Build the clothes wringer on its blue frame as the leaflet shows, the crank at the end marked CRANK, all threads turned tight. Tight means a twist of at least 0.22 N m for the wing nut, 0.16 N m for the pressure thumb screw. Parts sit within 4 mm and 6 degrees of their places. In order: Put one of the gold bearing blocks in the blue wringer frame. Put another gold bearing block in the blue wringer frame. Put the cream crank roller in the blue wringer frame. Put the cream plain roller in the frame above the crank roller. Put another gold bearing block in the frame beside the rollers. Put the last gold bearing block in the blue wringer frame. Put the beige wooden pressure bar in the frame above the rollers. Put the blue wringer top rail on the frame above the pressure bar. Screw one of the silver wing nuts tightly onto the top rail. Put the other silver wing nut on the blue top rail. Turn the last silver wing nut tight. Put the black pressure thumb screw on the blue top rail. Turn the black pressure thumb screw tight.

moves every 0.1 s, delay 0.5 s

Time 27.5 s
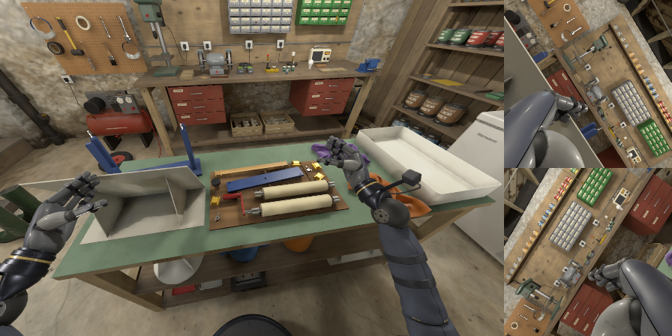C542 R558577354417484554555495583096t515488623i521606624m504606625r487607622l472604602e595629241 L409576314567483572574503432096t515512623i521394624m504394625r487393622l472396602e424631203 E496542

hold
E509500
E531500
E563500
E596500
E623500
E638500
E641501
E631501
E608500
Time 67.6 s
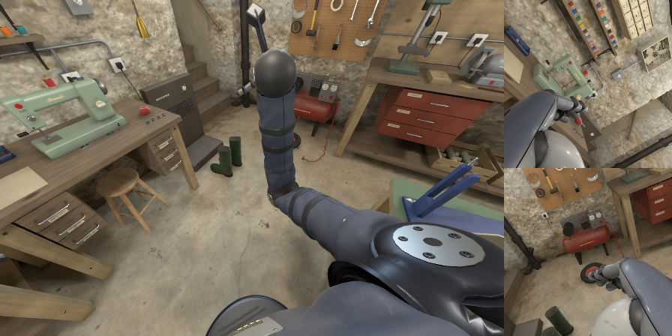C546 R505548378449554566579500561096t515488623i521606624m504606625r487607622l472604602e524601322 L385575275536483592593503464096t515512623i521394624m504394625r487393622l472396602e439630177 E474546

B560495419
R502500499 B558495421
B556495424
B554495427
B552496431
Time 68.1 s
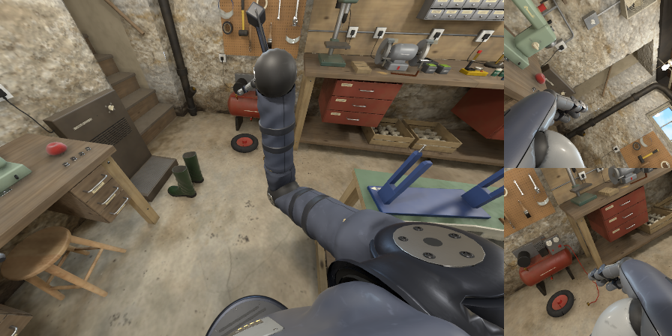C546 R505548378449554566579500561096t515488623i521606624m504606625r487607622l472604602e524601322 L385575275536483592593503464096t515512623i521394624m504394625r487393622l472396602e439630177 E474546

B549496436
B545496439
B542497444
R501499499 B538497451
B534498456
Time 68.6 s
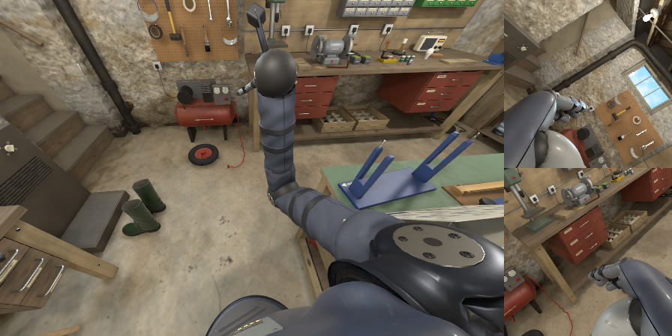C546 R505548378449554566579500561096t515488623i521606624m504606625r487607622l472604602e524601322 L385574275536483592593503464096t515512623i521394624m504394625r487393622l472396602e439630177 E474546

B530498462
R500499499 L500499498 B525498469
B520499475
B516499482
R499499498 B511499487
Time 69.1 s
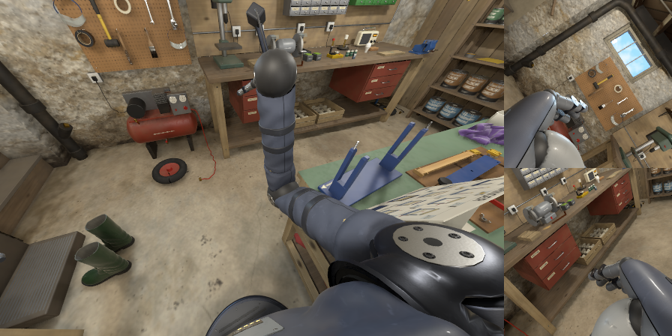C546 R505548378449554566579500561096t515488623i521606624m504606625r487607622l472604602e524601322 L385574275536483592593503464096t515512623i521394624m504394625r487393622l472396602e439630177 E474546

L500500498 B506499493
B505499497
B513499498
B528499499
B542499505
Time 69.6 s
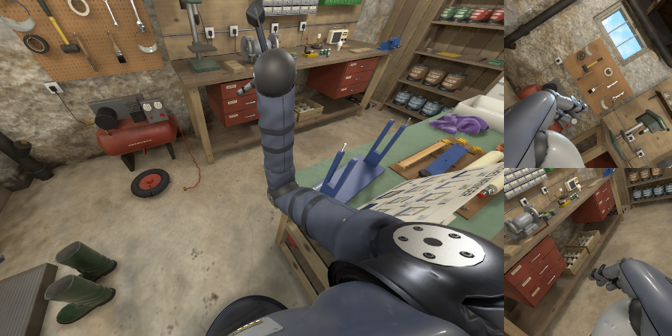C546 R505548378448554566579500561096t515488623i521606624m504606625r487607622l472604602e524601322 L385574275536483592593503464096t515512623i521394624m504394625r487393622l472396602e439630177 E474546

B550500509
B550500510
B544501509
B532501508
B516501507
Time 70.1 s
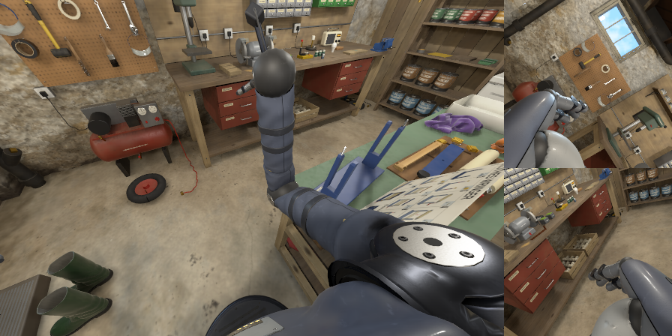C546 R504548378448554567579500561096t515488623i521606624m504606625r487607622l472604602e523601323 L385574275536483592593503464096t515512623i521394624m504394625r487393622l472396602e438630178 E474546

hold
hold
hold
hold
hold
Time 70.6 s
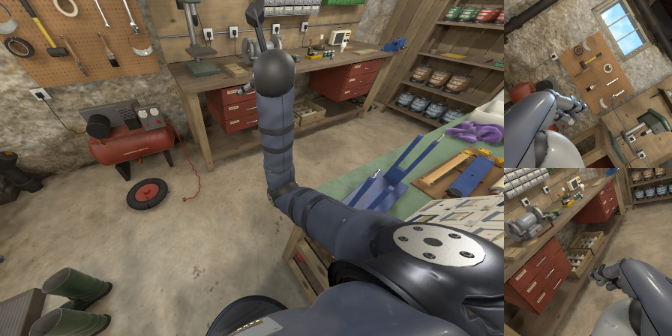C546 R504549378449555566579500561096t515488623i521606624m504606625r487607622l472604602e524601321 L385575275536483592593503464096t515512623i521394624m504394625r487393622l472396602e439630175 E474546

hold
hold
hold
hold
B500500500
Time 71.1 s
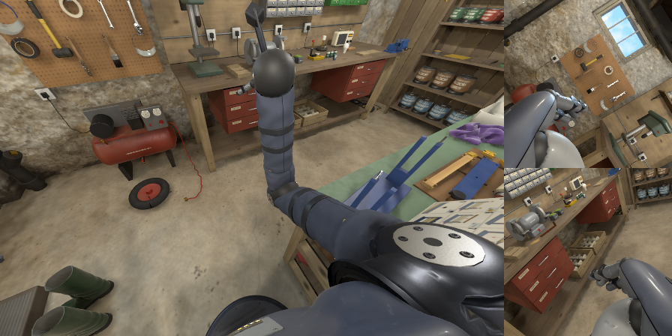C546 R504548378449554566579500561096t515488623i521606624m504606625r487607622l472604602e524601322 L385574275536483592593503464096t515512623i521394624m504394625r487393622l472396602e439630176 E474546

B504500500
B512500500
B523500500
B533500501
B542500501
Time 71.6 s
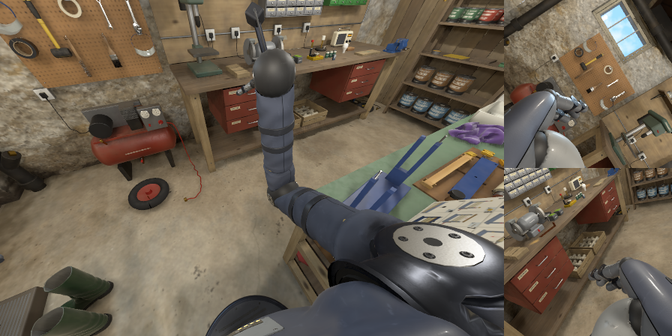C546 R504548378449554566579500561096t515488623i521606624m504606625r487607622l472604602e524601322 L385574275536483592593503464096t515512623i521394624m504394625r487393622l472396602e439630177 E474546

B549500501
B556500500
B561500500
B565500499
B568500499
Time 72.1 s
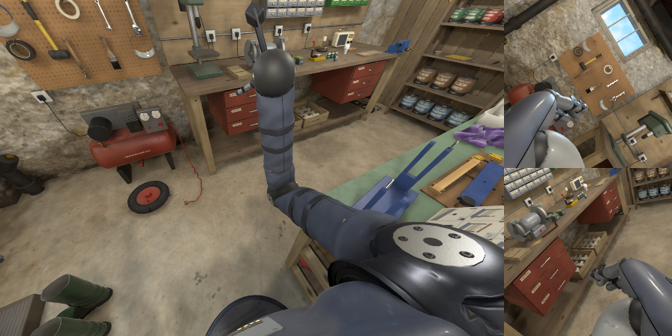C546 R504548378448554566579500561096t515488623i521606624m504606625r487607622l472604602e523601322 L385574275536483592593503464096t515512623i521394624m504394625r487393622l472396602e439630177 E474546

B569500499
B568500499
B565500499
B561500499
B555500499
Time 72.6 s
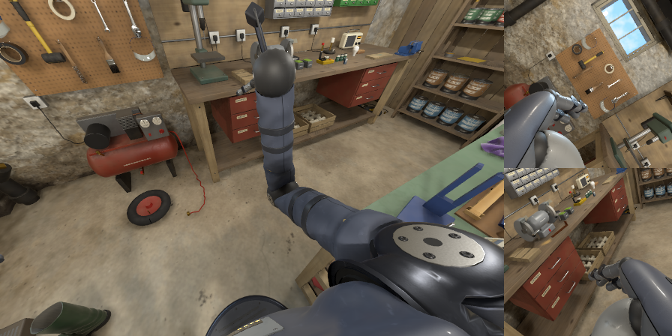C546 R504548378449554566579500561096t515488623i521606624m504606625r487607622l472604602e524601322 L385574275536483592593503464096t515512623i521394624m504394625r487393622l472396602e439630177 E474546

B548500499
B540500499
B531500499
B521500500
B510500500
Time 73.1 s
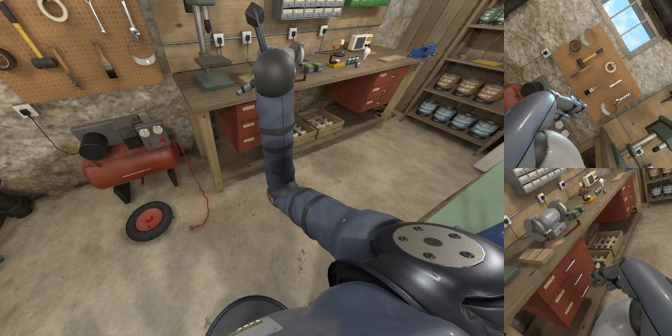C546 R504548378449554566579500561096t515488623i521606624m504606625r487607622l472604602e524601322 L385574275536483592593503464096t515512623i521394624m504394625r487393622l472396602e439630176 E474546

B504500498
B505500493
B511500485
B517500478
R500502504 B523500472
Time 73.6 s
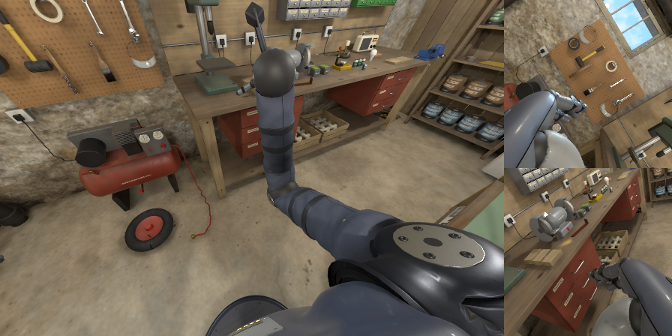C546 R504548378449555566579500561096t515488623i521606624m504606625r487607622l472604602e524601321 L385575275536483592593503464096t515512623i521394624m504394625r487393622l472396602e439630176 E474546

L500500502 B528499466
R501500500 B533499459
L501500502 B538498454
B542498449
B547498444
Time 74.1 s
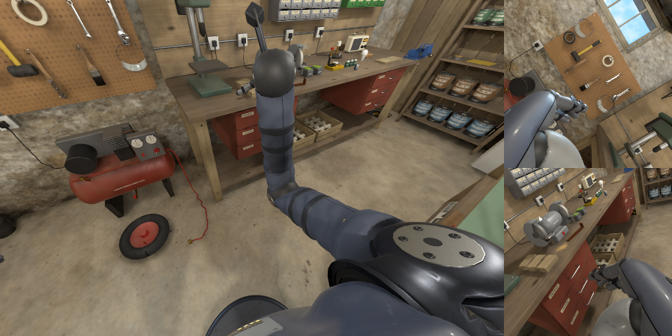C546 R505548378449554566579500561096t515488623i521606624m504606625r487607622l472604602e524601322 L385574275536483592593503464096t515512623i521394624m504394625r487393622l472396602e439630177 E474546

R501501501 B551497439
B555497432
B558496429
R501500501 B561496426
B564495423
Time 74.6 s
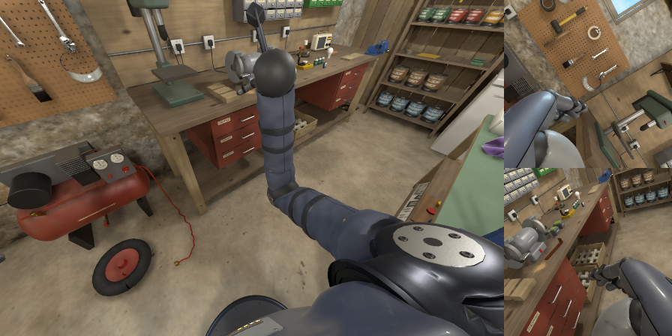C546 R505548378449554566579500561096t515488623i521606624m504606625r487607622l472604602e524601322 L385574275536483592593503464096t515512623i521394624m504394625r487393622l472396602e439630177 E474546

B566495421
B567495419
B568495418
R502500500 B570494416
B570494416
